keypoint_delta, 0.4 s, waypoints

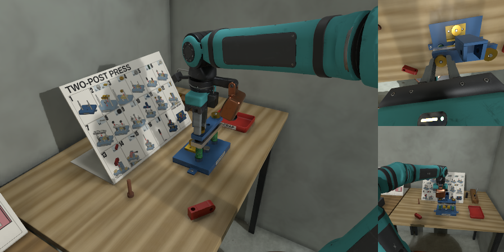R 36 393 657, 0 100 0, 42 0 91, 27. Camera 530, 1 51 86, 100 -1 0

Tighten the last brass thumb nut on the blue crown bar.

R500500500503500510497500491
